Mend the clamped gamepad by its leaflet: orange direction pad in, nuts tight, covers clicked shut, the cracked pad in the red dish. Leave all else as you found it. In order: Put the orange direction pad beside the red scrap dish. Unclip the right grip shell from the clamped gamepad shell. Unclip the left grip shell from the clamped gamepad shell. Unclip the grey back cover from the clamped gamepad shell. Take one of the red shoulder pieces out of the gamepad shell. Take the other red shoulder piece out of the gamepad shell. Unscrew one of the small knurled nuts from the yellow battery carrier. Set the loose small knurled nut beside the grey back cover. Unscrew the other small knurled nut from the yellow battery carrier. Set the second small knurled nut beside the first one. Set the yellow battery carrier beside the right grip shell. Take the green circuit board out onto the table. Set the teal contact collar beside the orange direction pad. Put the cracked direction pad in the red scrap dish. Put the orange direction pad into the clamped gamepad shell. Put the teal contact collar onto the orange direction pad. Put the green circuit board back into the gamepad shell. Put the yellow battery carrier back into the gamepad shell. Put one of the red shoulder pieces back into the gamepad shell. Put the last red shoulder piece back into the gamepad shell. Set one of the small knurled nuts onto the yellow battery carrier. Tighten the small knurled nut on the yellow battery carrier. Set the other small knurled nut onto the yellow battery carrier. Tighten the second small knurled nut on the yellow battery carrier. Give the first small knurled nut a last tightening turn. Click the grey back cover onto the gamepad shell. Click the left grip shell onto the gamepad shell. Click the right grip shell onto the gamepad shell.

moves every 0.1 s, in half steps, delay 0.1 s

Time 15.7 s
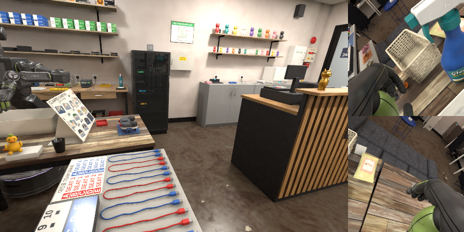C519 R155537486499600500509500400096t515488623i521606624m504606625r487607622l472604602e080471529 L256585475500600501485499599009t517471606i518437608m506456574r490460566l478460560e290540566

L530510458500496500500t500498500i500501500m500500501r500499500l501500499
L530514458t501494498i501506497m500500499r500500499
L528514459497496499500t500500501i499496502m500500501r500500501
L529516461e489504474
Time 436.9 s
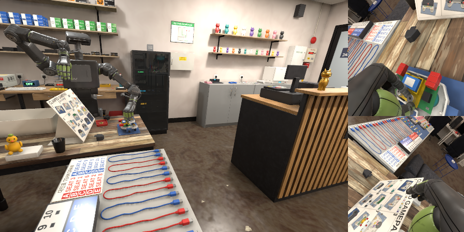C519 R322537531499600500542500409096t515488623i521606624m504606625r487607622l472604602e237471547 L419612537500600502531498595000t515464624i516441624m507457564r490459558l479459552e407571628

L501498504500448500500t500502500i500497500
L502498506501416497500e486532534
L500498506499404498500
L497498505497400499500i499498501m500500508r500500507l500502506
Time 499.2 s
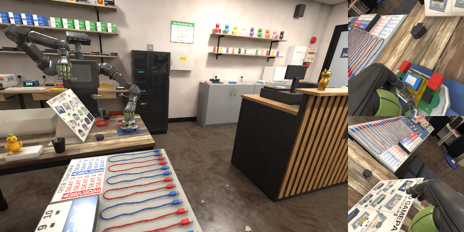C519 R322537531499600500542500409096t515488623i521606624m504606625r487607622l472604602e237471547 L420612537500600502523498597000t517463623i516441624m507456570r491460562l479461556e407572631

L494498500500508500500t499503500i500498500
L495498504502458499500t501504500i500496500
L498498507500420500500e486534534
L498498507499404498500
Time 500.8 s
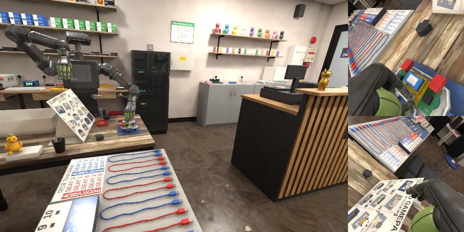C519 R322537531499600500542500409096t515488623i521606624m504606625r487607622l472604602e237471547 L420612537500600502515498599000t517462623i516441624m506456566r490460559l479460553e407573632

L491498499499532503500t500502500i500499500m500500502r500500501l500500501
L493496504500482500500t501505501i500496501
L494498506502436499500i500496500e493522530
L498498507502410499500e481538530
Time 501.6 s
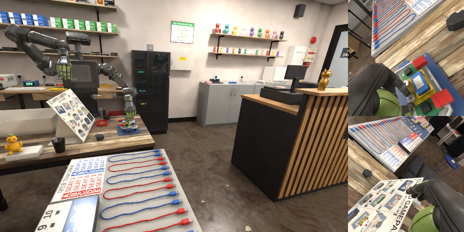C519 R322537531499600500542500409096t515488623i521606624m504606625r487607622l472604602e237471547 L419612538499600502454498589004t515466624i516438624m507457571r490460563l479461557e403579633

L494496500499456498500t502485495i502512496m500500497r500500497l500500497
L497496497499508498500m500500497r500500497
L497496497500558500500t503487496m500500497r500500497l501499498
L497496499500588500500m500500497r500500497l501499498
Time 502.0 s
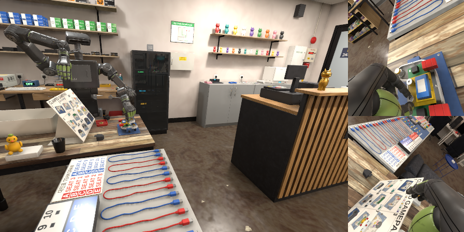C519 R322537531499600500542500409096t515488623i521606624m504606625r487607622l472604602e237471547 L419612538499600502439498579000t514463623i516441624m507456569r491460561l479461555e399582630

L497498499500598500500i501509497m500500497l501499498
L495498497501598502500t501495498i500503499m500500497r500499497l500500498
L495498497501596502500t502495498i501504499m500500497l500500498
L495498497499588503500t500496499m500500498r500500499
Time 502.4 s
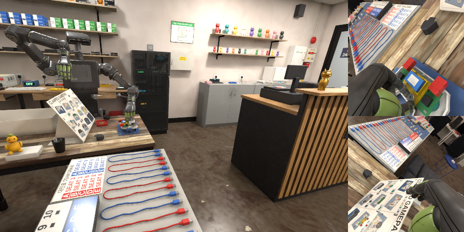C519 R322537531499600500542500409096t515488623i521606624m504606625r487607622l472604602e237471547 L420612537500600502506498600000t516462623i516440624m507456566r491460558l479460553e406574633

L493498498499552503500t499498500i500501500m500500501r500501501l500500501
L494498500500508500500t499500500i500499500
L495498504502458499500t500501500i500497500m500500502
L498498507500420500500e486532534
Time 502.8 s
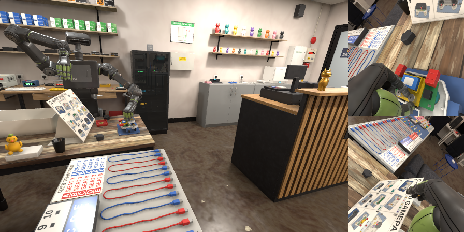C519 R322537531499600500542501409096t515488623i521606624m504606625r487607622l472604602e237471547 L420612536500600501530499595001t515464624i516440624m507456566r491460558l479460553e408571628

L498498507500404500500
L497498505499400498500t501502501i499499502m499500508r499500508l500501506e471540508
L495496504499398498500
L492496501499400498500i499501501
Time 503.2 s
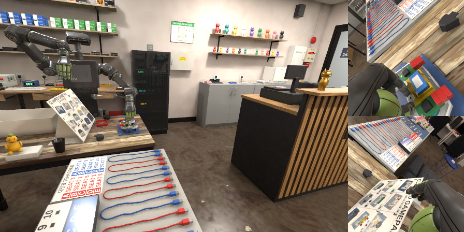C519 R322537531499600500542500409096t515488623i521606624m504606625r487607622l472604602e237471547 L419612538499600502463498593003t514465624i516438625m506457570r490461562l479461556e404578633

L494498500499434498500t501498500i500500499m500500502r500499502
L496498501499478498500t501500500i500503500
L499498503502532499500
L501498502500572500500t501498499i500499500
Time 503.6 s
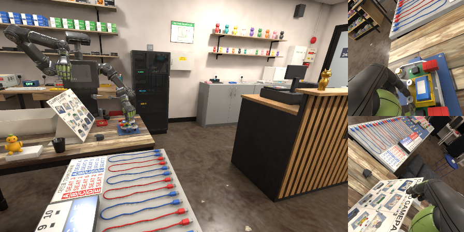C519 R322537531499600500542501409096t515488623i521606624m504606625r487607622l472604602e237471547 L418612537499600502434498575004t515466625i515439625m506457574r490460566l478461559e398583629

L501498502500558500500t501492498i501504498m500500499r500500499
L501498502500524500500t500488497i501508497m500500497r500500497l501500497
Lt500488496i501509497
Lt500490497i501507498m500500497r500500497
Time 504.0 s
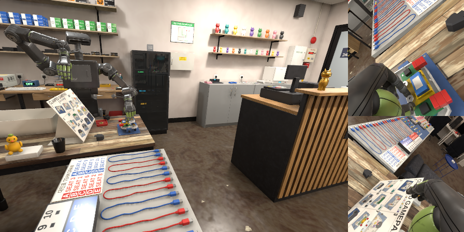C519 R322537531499600500542500409096t515488623i521606624m504606625r487607622l472604602e237471547 L419612538500600502463498593001t515464624i516440625m506456572r490460564l479461558e403579633

L497498499498504501500t501489497i501507498m500500497r500500497l501500498
L497498499500536500500t502488496i502509497m500500497l501500498
L497498499502572499500t502485495i502510496m500500497r500500497l500500498
L497500499501592502500t502487496i502510497m500500497r500500497l500500498
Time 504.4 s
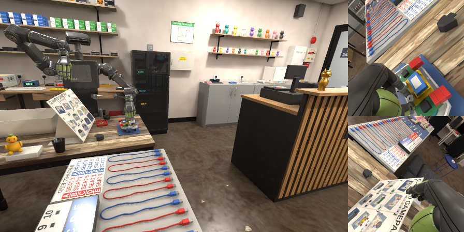C519 R322537531499600500542500409096t515488623i521606624m504606625r487607622l472604602e237471547 L419612538500600502480498598000t515464624i516440625m506456569r490460561l479461555e404578633

L497500499501598502500t501489496i501509497
L496498499498572501500t500496499i501504499m500500499r500499500
L494498500498530501500t498501500i500499500m500500502r500500502l500500501
L494498502500476500500t499504500i500497500
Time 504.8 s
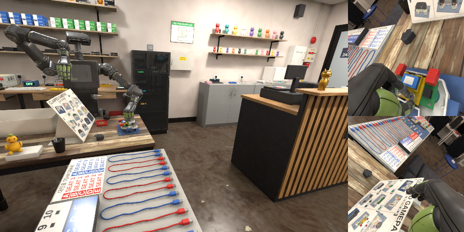C519 R322537531499600500542501409096t515488623i521606624m504606625r487607622l472604602e237471547 L420612537500600501536500593000t516462624i516441624m506456567r490460559l479460553e407572628

L497498505502432499500t500505500i500495500
L498498507500408500500e488528534
L498498507499402498500
L494498502499400498500i499498501m500500505r500500505l500500505
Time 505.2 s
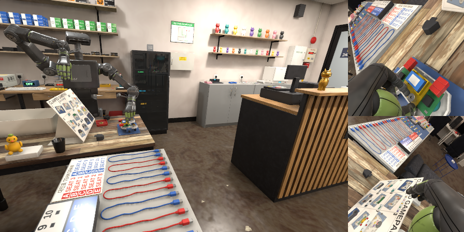C519 R322537532499600500542500409096t515488623i521606624m504606625r487607622l472604602e237471547 L420612538499600502487498599006t515467624i516437624m506456569r490460561l479460555e406575633

L492496501499398498500t500495499i500503500m500500504r500499504l500500504
L491496499499420498500t501489497i501508498m500500499r499499500l500499500
L494496500499462498500t501486496i502512496r500500497l501499497
L496496499500514500500t502487496r500500497
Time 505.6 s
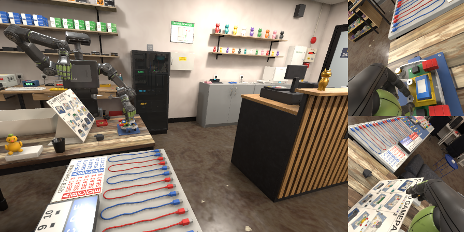C519 R322537531499600500542501409096t515488623i521606624m504606625r487607622l472604602e237471547 L419612538499600502431498572002t514464623i516440624m507456571r490459563l478460557e400582630

L497498499500564500500i501508497m500500497r500500497l501499498
L499498498500592500500i501509497m500500497r500500497l500500498
L499498498500598500500m500500497l500500498
L497498497501598502500m500500497r500499497l500500498
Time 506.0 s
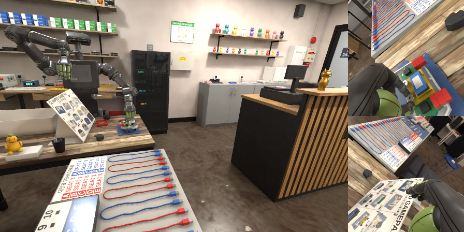C519 R322537532499600500542500409096t515488623i521606624m504606625r487607622l472604602e237471547 L419612538500600502472498596000t516463623i516440624m507456567r490460560l479459554e404578634

L495498497501598502500m500500497l500499498
L493496498499584503500t500493498i501506499m500500499r500500499l500500499
L491496499499548503500t499499500i500501500m500500501r500501501l500500501
L492498501500504500500t500503500i500498500m500500502
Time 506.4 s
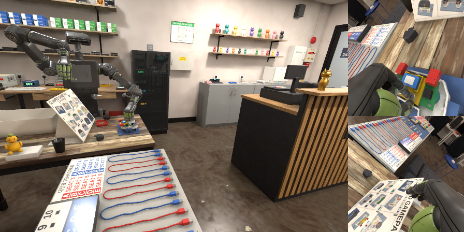C519 R322537531499600500542501409096t515488623i521606624m504606625r487607622l472604602e237471547 L420612537500600501534499594000t515460622i516442624m507456564r490459558l478459552e408571629

L493498504502454499500t501503500i500497500
L498498507502416499500r500500501e486532534
L498498507500402500500
L496498506497400499500t500504502i499499502m499500508r500500507l501502506
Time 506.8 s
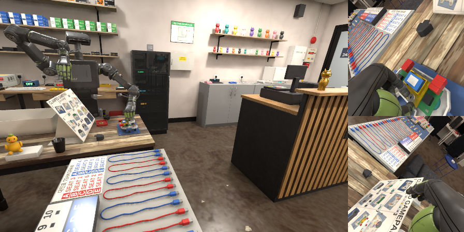C519 R322537531499600500542500409096t515488623i521606624m504606625r487607622l472604602e236471547 L420612537499600502496498600002t515464623i516439624m507456566r490460559l478459553e407573632

L494496502499398498500t501499500i500500501
L492496501499402498500t501493499i501505499m500500503r499499502l500501502
L494496500499438498500t502485496i502511496m500500497r500500497l500500497
L496496499499484498500t502485495i501511496m500500497r500500497l501500497
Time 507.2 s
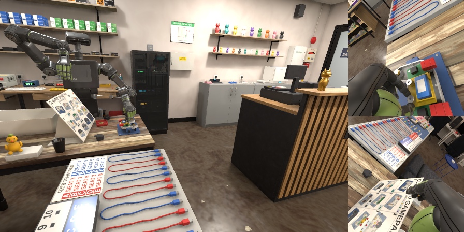C519 R322537531499600500542500409096t515488623i521606624m504606625r487607622l472604602e237471547 L419612538499600502434498575002t514464624i516440624m506456572r490460564l479461558e401581630

L497496499500538500500t503486495m500500497r500500497l501499498
L497498499500578500500i501510497m500500497r500500497l501499498
L497498499500596500500
L495498497500598500500t502489497i501508498m500500497r500499497l500500498
